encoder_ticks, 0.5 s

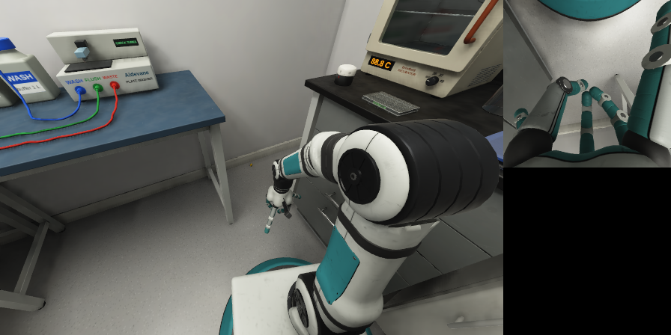R joints -1 4 136 0 39 -37, 415 5 476, 0 0 -100, 79 61 0, 7, tips 0 -11 147, 113 -37 129, 7 9 147, -7 9 147, -112 -37 130. Torso joints 199. Base. Head -8 45. Camera 21 175 1148, 70 -10 -71, -14 -99 0
2038,2099,3595,2046,2495,1632,7,0,-11,147,113,-37,129,7,9,147,-7,9,147,-112,-37,130,199,0,0,2048,1956,2560

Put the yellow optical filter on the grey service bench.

2037,2090,3594,2046,2505,1634,7,0,-12,147,113,-37,129,6,10,147,-7,10,147,-113,-37,129,147,0,0,2048,1956,2560
